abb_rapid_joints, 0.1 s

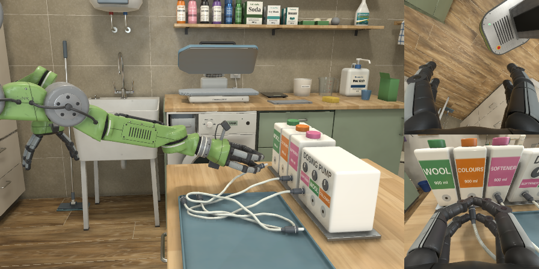R joints 39 -4 73 4 85 30 -2, 518 -699 68, 38 -88 -28, -92 -40 0, 0, tips 19 -2 145, 18 8 146, -18 15 146, -18 -10 146. L joints -40 -6 41 83 106 164 115, 386 -57 35, 0 0 -100, -86 52 0, 126, tips 18 74 147, 18 -74 147, -18 -74 147, -18 74 147. Torso joints 753. Base. Camera -430 -879 400, 91 34 -26, 35 -94 1
T_ROB_R: MoveAbsJ [39.4,-4.0,72.8,4.3,84.7,30.0,-1.8], vmax, fine, tool0;
T_ROB_R: g_MoveTo 0.0;
T_ROB_R: Set_thumb [18.5,-2.2,145.4];
T_ROB_R: Set_index [18.4,7.8,145.9];
T_ROB_R: Set_middle [-18.4,14.5,145.8];
T_ROB_R: Set_ring [-18.4,-10.3,145.6];
T_ROB_L: MoveAbsJ [-39.8,-5.8,41.0,83.0,105.8,164.0,114.5], vmax, fine, tool0;
T_ROB_L: g_MoveTo 126.1;
T_ROB_L: Set_thumb [18.4,74.0,146.6];
T_ROB_L: Set_index [18.4,-74.1,146.5];
T_ROB_L: Set_middle [-18.4,-74.1,146.5];
T_ROB_L: Set_ring [-18.4,74.1,146.5];
Set_torso [753.0];
Set_base [0.0,0.0,0.0];

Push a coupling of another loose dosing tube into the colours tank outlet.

T_ROB_R: MoveAbsJ [37.2,-0.3,71.9,2.5,91.1,38.5,-9.8], vmax, fine, tool0;
T_ROB_R: Set_thumb [18.5,14.4,136.1];
T_ROB_R: Set_index [18.4,-17.7,131.4];
T_ROB_R: Set_middle [-18.4,-11.8,133.1];
T_ROB_R: Set_ring [-18.4,14.6,132.2];
T_ROB_L: MoveAbsJ [-39.8,-6.4,42.6,82.2,105.1,164.7,113.8], vmax, fine, tool0;
Set_torso [749.7];
Set_base [0.1,0.1,0.0];
